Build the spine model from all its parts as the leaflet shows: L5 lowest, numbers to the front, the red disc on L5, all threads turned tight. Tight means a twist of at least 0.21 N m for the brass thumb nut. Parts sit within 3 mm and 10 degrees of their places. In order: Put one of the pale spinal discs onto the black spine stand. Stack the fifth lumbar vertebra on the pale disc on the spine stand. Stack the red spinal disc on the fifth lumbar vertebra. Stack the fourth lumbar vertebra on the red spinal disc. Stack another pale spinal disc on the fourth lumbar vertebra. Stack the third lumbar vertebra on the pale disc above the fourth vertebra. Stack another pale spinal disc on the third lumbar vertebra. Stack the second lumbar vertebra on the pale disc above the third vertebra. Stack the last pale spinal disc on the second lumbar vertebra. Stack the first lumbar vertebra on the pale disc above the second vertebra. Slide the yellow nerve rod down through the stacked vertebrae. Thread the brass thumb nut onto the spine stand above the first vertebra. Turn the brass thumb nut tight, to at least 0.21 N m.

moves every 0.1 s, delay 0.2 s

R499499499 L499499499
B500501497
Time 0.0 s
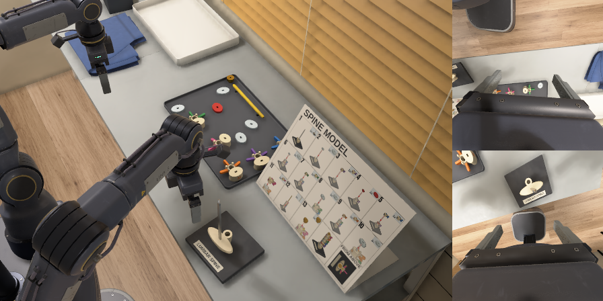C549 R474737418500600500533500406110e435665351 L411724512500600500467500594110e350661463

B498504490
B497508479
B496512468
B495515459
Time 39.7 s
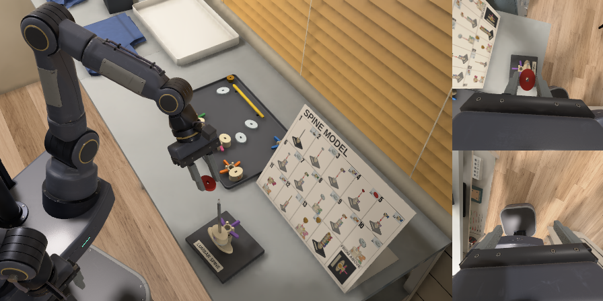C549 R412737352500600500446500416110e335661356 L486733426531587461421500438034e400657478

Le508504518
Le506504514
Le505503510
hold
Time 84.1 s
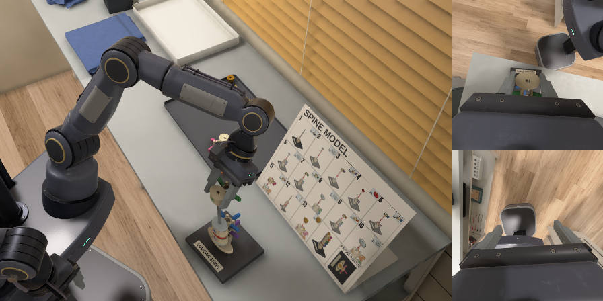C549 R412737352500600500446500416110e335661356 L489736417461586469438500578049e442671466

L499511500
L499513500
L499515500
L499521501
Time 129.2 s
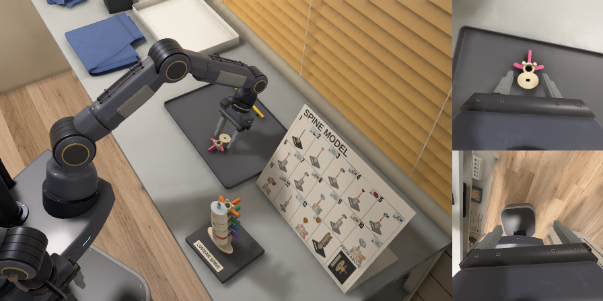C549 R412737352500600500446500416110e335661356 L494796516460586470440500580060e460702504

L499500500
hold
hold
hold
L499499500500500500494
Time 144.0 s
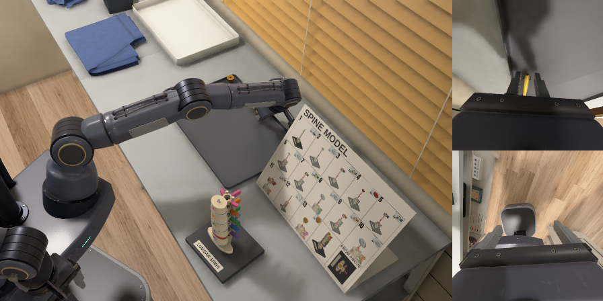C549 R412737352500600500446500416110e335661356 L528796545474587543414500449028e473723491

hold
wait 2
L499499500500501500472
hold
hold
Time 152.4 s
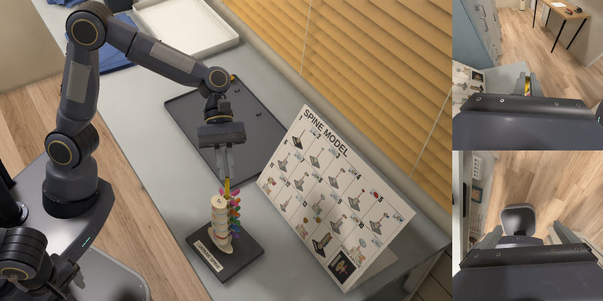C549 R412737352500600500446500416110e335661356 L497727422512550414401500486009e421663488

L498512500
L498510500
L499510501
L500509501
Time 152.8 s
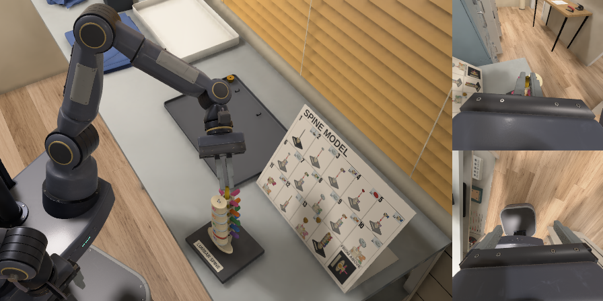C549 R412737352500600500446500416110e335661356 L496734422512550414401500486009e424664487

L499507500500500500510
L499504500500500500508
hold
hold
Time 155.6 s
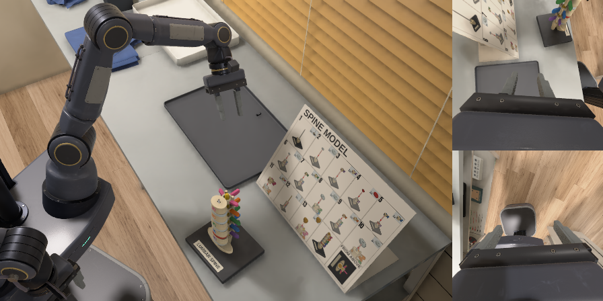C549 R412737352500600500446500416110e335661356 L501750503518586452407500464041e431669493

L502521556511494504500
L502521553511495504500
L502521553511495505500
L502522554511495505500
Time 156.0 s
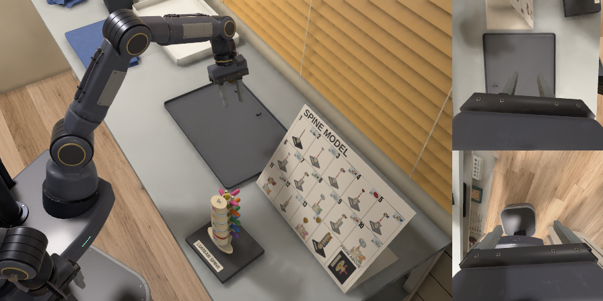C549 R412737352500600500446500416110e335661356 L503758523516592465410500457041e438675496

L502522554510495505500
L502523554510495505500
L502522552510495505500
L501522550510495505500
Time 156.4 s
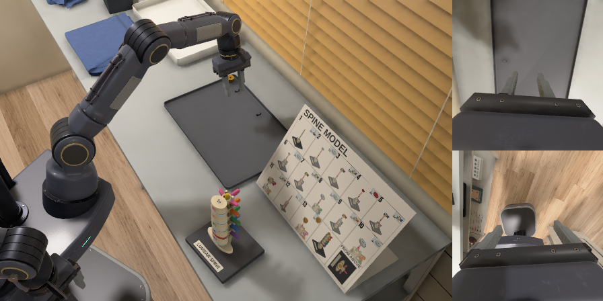C549 R412737352500600500446500416110e335661356 L504768546510598481413500451041e449686502

L501522548509495505500
L501522539507496504500
L501521528505497503500
L500517515504498501500
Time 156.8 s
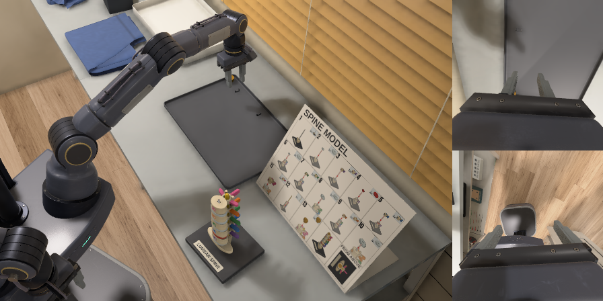C549 R412737352500600500446500416110e335661356 L505779570502600496417499444041e457707513

L500511505
L500505500
L499502500500500500500
hold
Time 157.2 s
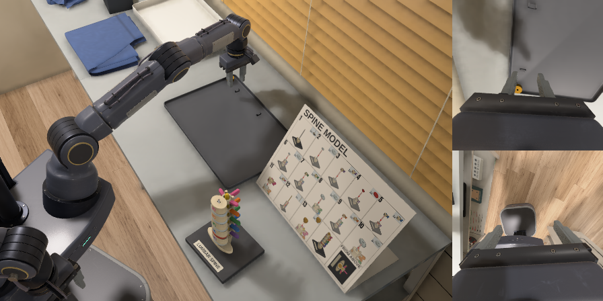C549 R412737352500600500446500416110e335661356 L506786576500600500418500442041e458713515

hold
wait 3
L500499499
hold
hold
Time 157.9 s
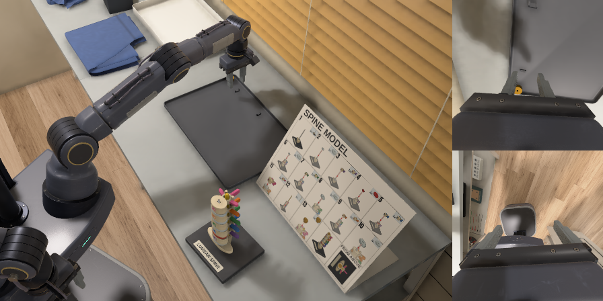C549 R412737352500600500446500416110e335661356 L506786576500600500418500442041e458713516

hold
B497503500
B488511500
B476522500
B470528500
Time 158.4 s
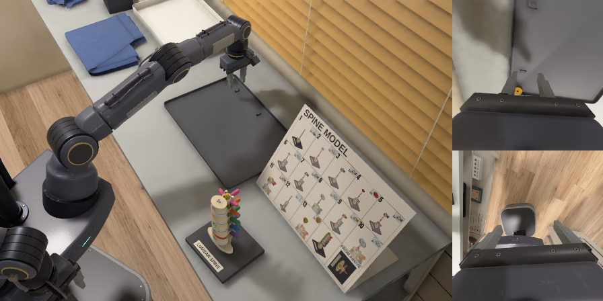C549 R411738353500600500446500416110e334661359 L506786577500600500418500442041e457714518

L498500502 B472526500
B481517500
hold
L500496496
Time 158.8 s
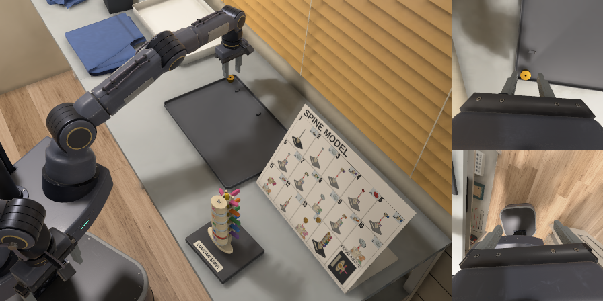C549 R407737368500600500446500416110e331661371 L502787592500600500418500442041e454713531

hold
hold
hold
hold
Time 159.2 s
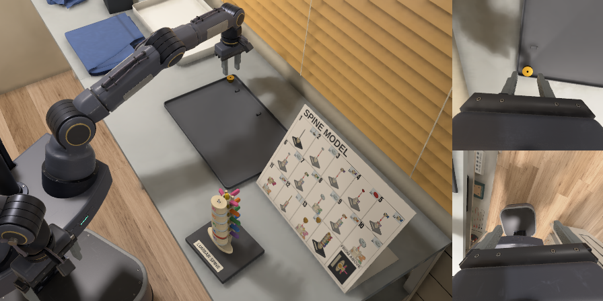C549 R407738369500600500446500416110e331661373 L502786592500600500418500443041e453713533

hold
L498503500500502500500
L498509501500503500500
L497516501500504500500
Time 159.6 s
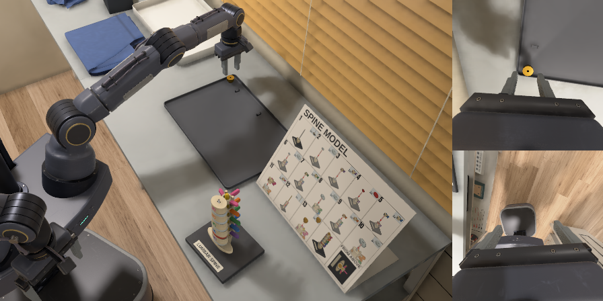C549 R407737369500600500446500416110e331661374 L501787593500600500418500443041e453714533

L497519501500505500500
L497516501
L499509500
L499504500
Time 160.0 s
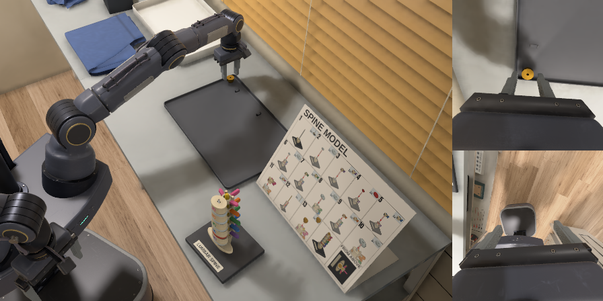C549 R407737369500600500446500416110e331661374 L501794594500600500415500448041e454716534

hold
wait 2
L499499499
L499499499500500499460
hold
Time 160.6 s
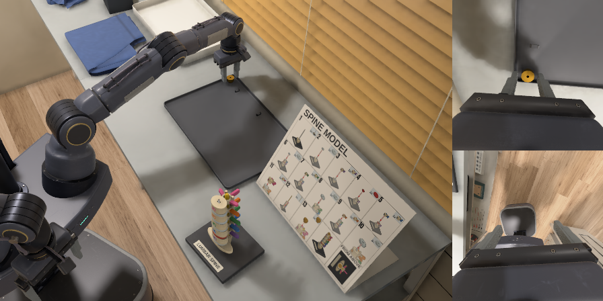C549 R407737369500600500446500416110e331661374 L501796594500600500415500448041e454717534

hold
hold
hold
hold
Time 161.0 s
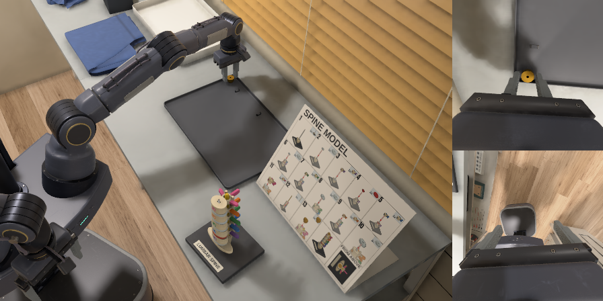C549 R407737369500600500446500416110e331661374 L501796594500600500415500448027e454717534

L499498500
L499494500
L498488499
L498478496
L498470490
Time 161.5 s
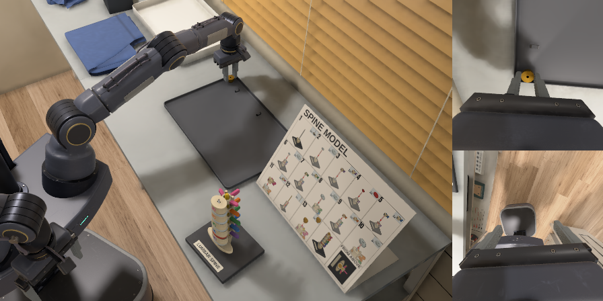C549 R407737369500600500446500416110e331661374 L501795594500600500415500448027e454717534

L498468478500498500500
L496471465
L496474456500497500500
L495475452500497501500
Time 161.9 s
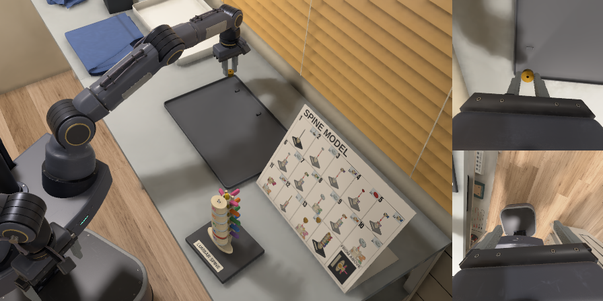C549 R407737369500600500446500416110e331661374 L500785589501600500415500447027e453707529

L495477451500496501500
L495477451500496500500
L496477450500497500500
L496477450499497500500
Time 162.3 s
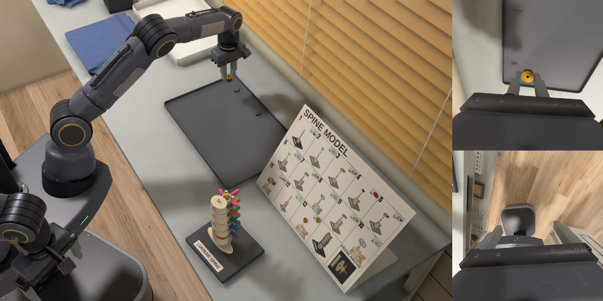C549 R407737369500600500446500416110e331661374 L499775570500600500418500443027e449689515

L496478449499497500500
L495479450500497501500
L495479450500497501500
L495479449500496500500
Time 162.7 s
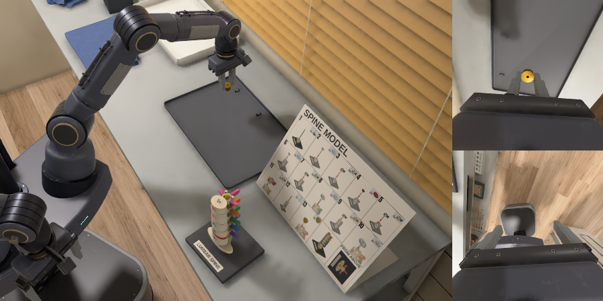C549 R407737369500600500446500416110e331661374 L497765546501600500421501439027e438674502

L495480450500496500500
L496480449499497500500
L496480449499497500500
L495481449500497500500
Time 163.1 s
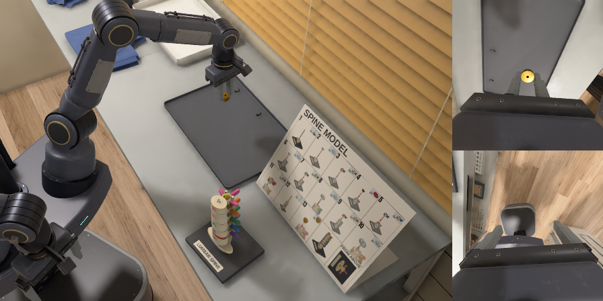C549 R407737369500600500446500416110e331661374 L496756525501600501424501435027e427666497

L495482448500497500500
L495482449500496500500
L496483449499496501500
L496483448499497500500
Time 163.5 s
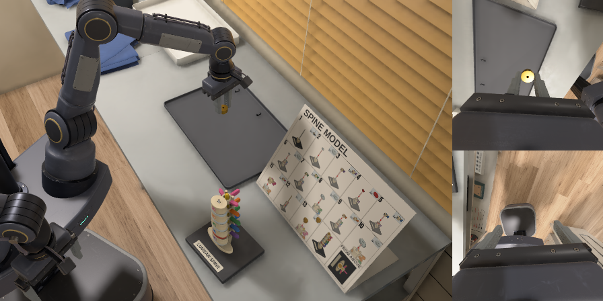C549 R407737369500600500446500416110e331661374 L494749503501600501427501432027e420662495

L496484447500497500500
L495485449500496500500
L495486448500496500500
L495486448500497500500
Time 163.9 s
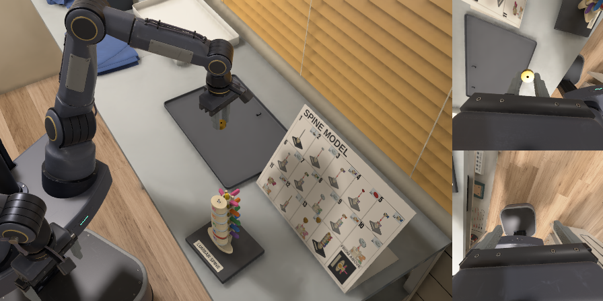C549 R407737369500600500446500416110e331661374 L493743484500600500430501428027e418662493

L496487448499497500500
L495488447499497500500
L495489447500497500500
L495489447500497500500
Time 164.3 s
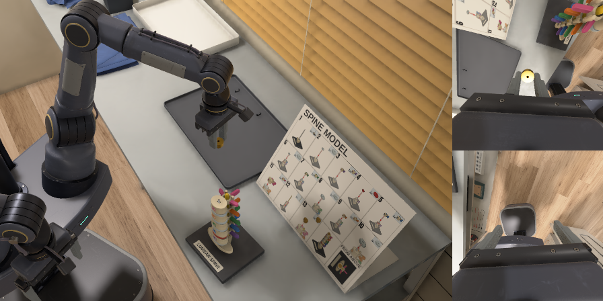C549 R407737369500600500446500416110e331661374 L491737459500600500435500424027e418661483

L495490447499496500500
L496492449499496500500
L496494455500497500500e501508465
L497495464500498500500e497508464
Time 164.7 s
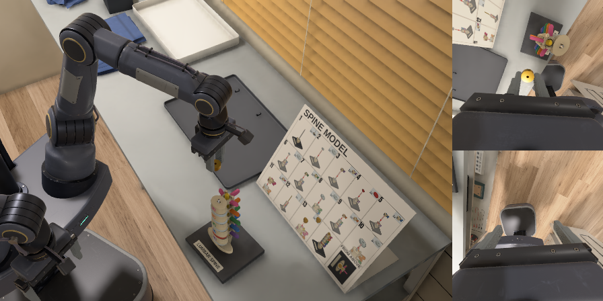C549 R407737369500600500446500416110e331661374 L489733439500600500438500421027e420663474

L497495475e496506472
L498497486500499500500e497504483
L499498494e499503491
L500499498
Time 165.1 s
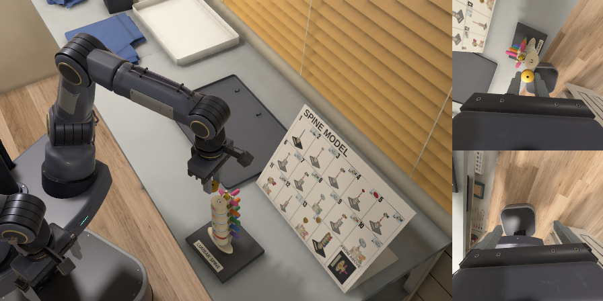C549 R407737369500600500446500416110e330661374 L488731422500600501441500419027e419666459

hold
hold
hold
hold
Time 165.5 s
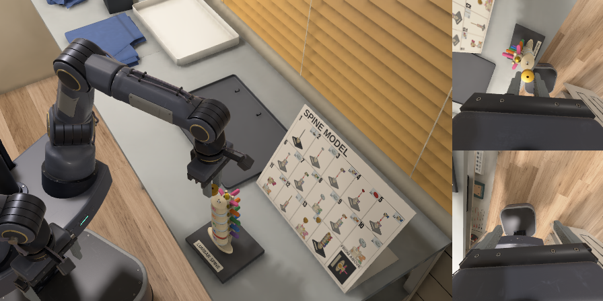C549 R407737369500600500446500416110e330661374 L488731421500600501441500419027e419667458

hold
L499500503
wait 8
L501500499
L504500497
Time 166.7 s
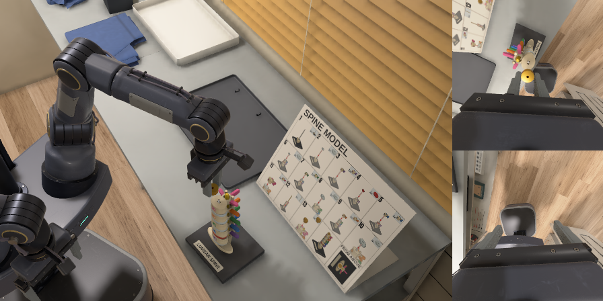C549 R407737369500600500446500416110e330661374 L488731421500600501441500419027e419666458

L506501496
L507502495499500499500
L505503497
L502503499
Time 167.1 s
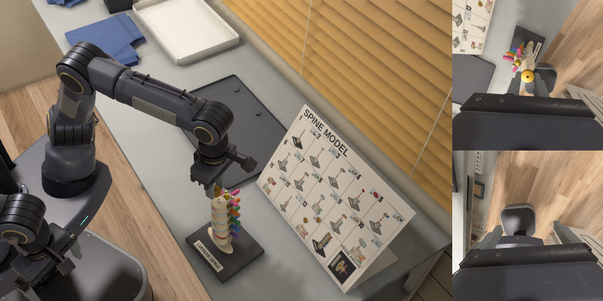C549 R407737369500600500446500416110e330661374 L490732420500600500441500419027e421668456

L500504500
L500505501
L500505501
L499505501
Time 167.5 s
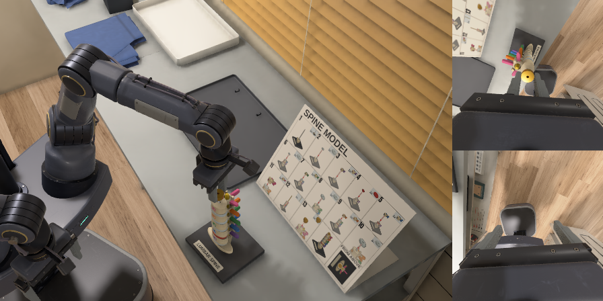C549 R407737369500600500446500416110e330661374 L491733419501600500441500419027e421668456

L499505501
L499505501
hold
hold
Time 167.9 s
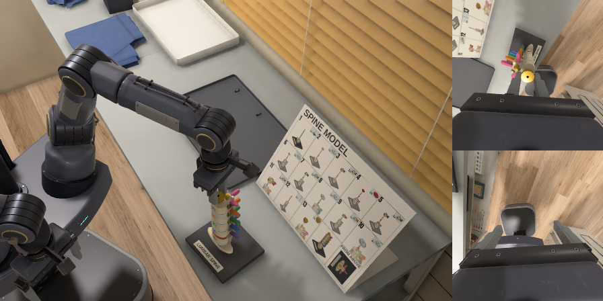C549 R407737369500600500446500416110e330661374 L491736419501600500441500419027e421669455

L499501501500511501500
L499500501500525501500
L499500501501539500500
L499500501500548500500
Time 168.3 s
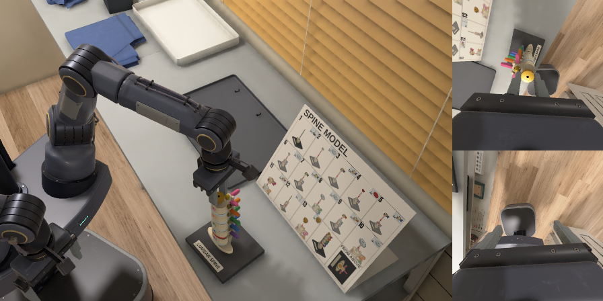C549 R407737369500600500446500416110e330661374 L491736419500600500429500430027e422669456

L499500501500552500500
L499500500500554500500
L499500500500553500500
L499500500500554500500
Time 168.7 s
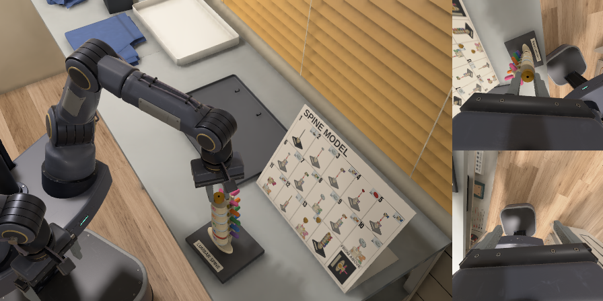C549 R407737369500600500446500416110e330661374 L492736419501600500400501495027e425668461

L499500500500554500500
L499500500501553500500
L499500500501554500500
L499500500500553500500
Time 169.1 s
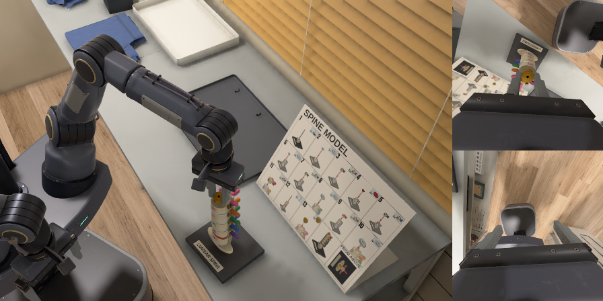C549 R407737369500600500446500416110e330661374 L492736419501600500420501560027e427668464

L498500500500554501500
L498500500500554501500
L498500500500554500500
L498500500501554500500
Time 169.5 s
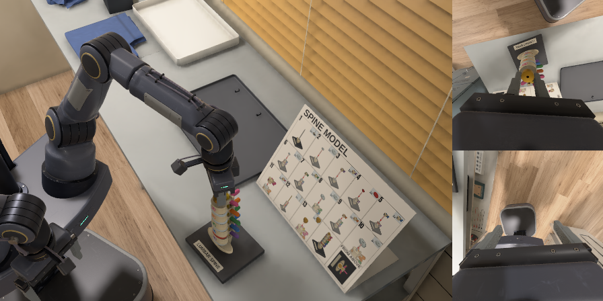C549 R407737369500600500446500416110e330661374 L492736419501600500494500600027e431669468

L498500500501554500500
L498500500501554501500
L498500501500555501500
L498500501500554500500
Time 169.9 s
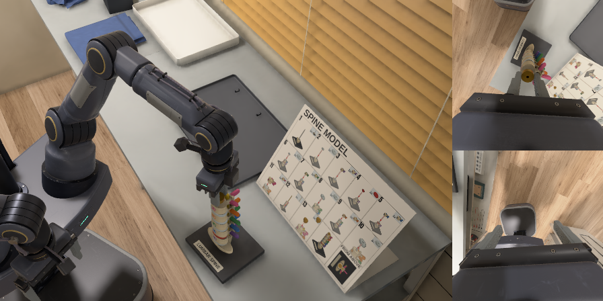C549 R407737369500600500446500416110e330661374 L492736419501600500566500575026e434670471

L498500501500554500500
L498500501501553500500
L498500501501554500500
L498500501500554500500
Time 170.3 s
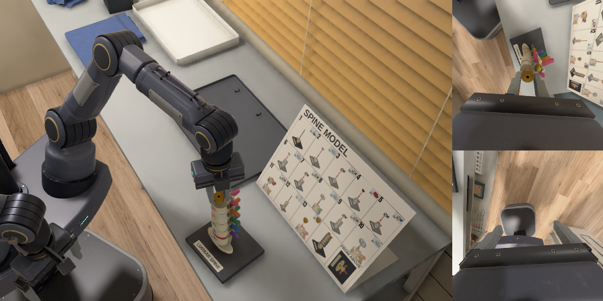C549 R407737369500600500446500416110e330661374 L492736419501600500600499507026e436671474

L498499501500553500500
L498499501501553500500
L498499501501554500500
L498499501500554500500
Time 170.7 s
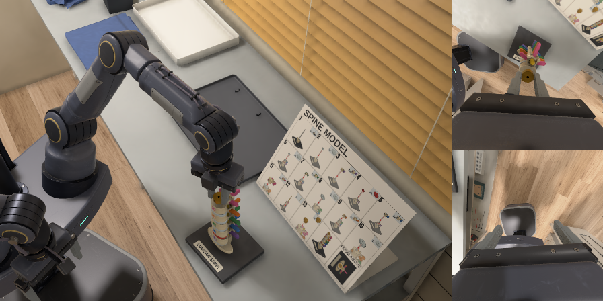C549 R407737369500600500446500416110e330661374 L491736419501600500575500434026e438673477

L498499501500554500500
L499499501500552500500
L499499501500543500500
L499499501500533500500
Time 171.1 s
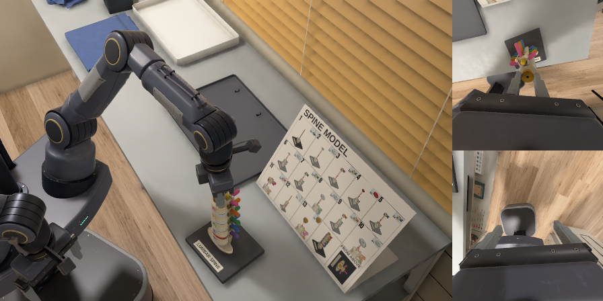C549 R407737369500600500446500416110e330661374 L491736419501600500508500400026e441674479

L499499501500518500500
hold
L499499501500501500500
hold
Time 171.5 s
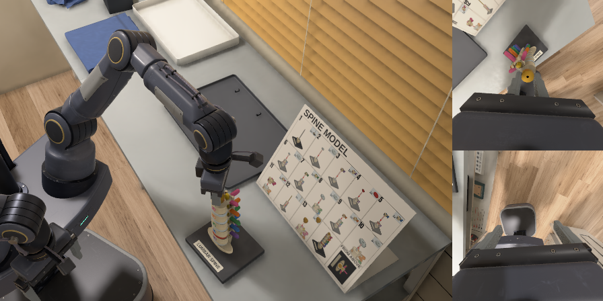C549 R407737369500600500446500416110e330661374 L491736419501600500477500403025e442675480

L499500501500500500513
hold
hold
hold
hold
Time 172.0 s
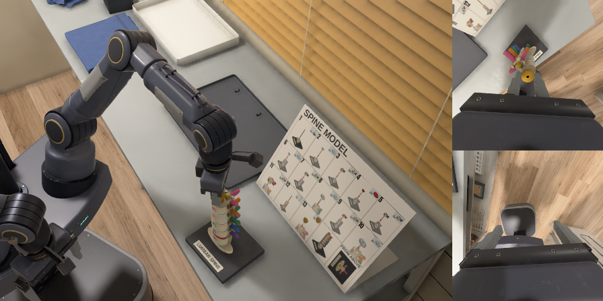C549 R407737369500600500446500416110e330661374 L491736419501600500477500403034e442675481

L500500500
L500502500500498500500
L500502500500487500500
L499500500500474500500
L499498500500460500500
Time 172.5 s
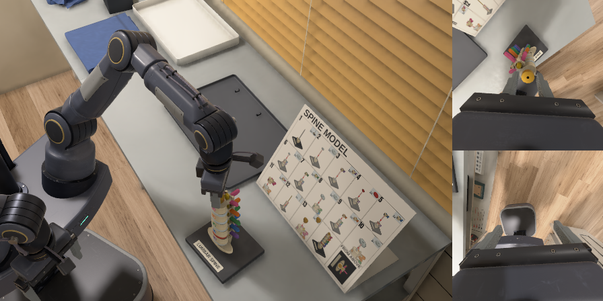C549 R407737369500600500446500416110e330661374 L491737419501600500478500403038e442675480

L499499501500449500500
L499499501500443500500
L499499501500443500500
L499499500500442500500
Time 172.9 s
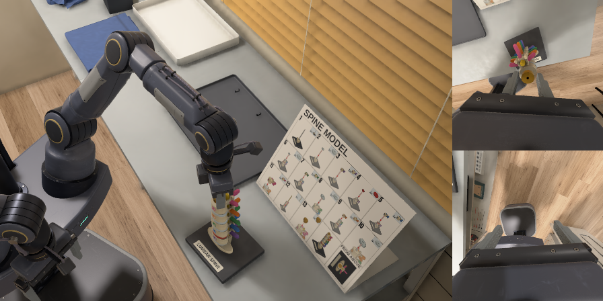C549 R407737369500600500446500416110e330661374 L491737419500600500540500408038e440673478

L499500500500443500500
L499500501500443499500
L499499501500443499500
L499499500499443500500
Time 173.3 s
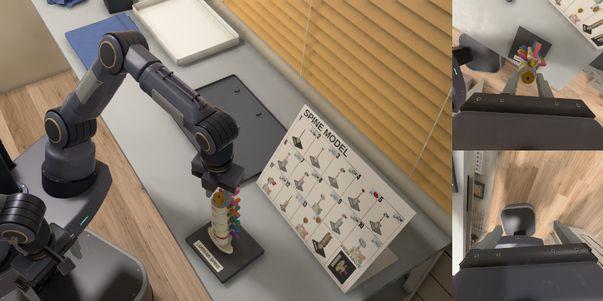C549 R407737369500600500446500416110e330661374 L491737419500600500591500458038e438672476

L499499500499442500500
L499499501500442500500
L499499501500443500500
L499500500500444500500
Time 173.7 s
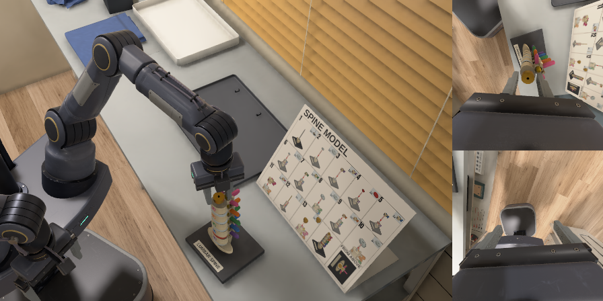C549 R407737369500600500446500416110e330661374 L491737419501600500587500549038e434670473

L499500500499443500500
L499499500499443500500
L499499501500443500500
L499499501500443500500
